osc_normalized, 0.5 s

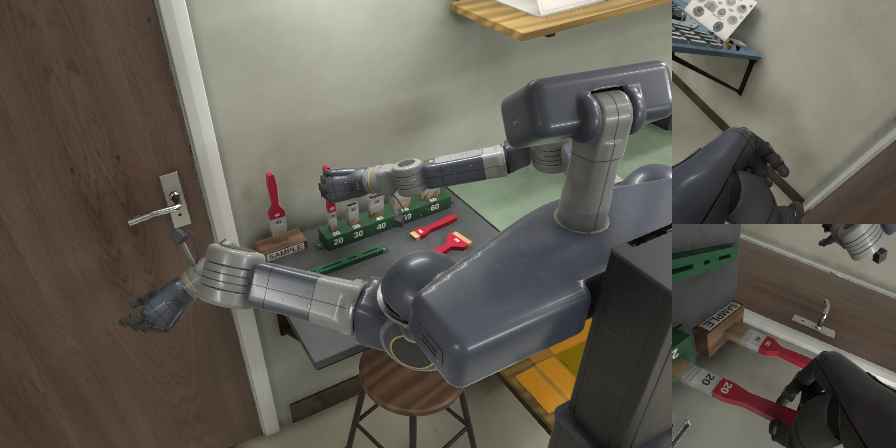R 706 86 182, 94 1 -34, -2 100 -2, 5, tips 13 32 124, 16 60 126, 7 44 67, -10 42 60, -21 41 54. L 576 606 119, 58 68 -44, 77 -63 4, 18, tips 15 -24 125, 16 -70 126, 6 -44 74, -10 -40 66, -21 -39 59. Base. Camera -401 527 959, 74 -30 -60, -42 -90 -7

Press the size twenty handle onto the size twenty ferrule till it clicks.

[-0.003, -0.003, -0.077, -0.003, 0.010, 0.001, 1.00, 0.017, 0.120, -0.069, 0.032, -0.123, -0.082, 0.002, 0.009, -0.026, 0.001, 0.005, -0.011, -0.002, 0.007, -0.012, -0.002, 0.000, 0.001, 0.000, 0.000, 0.000, 0.64, 0.000, 0.000, 0.000, 0.000, 0.000, 0.000, 0.000, 0.000, 0.000, 0.000, 0.000, 0.000, 0.000, 0.000, 0.000, 0.000, 0.000, 0.000]
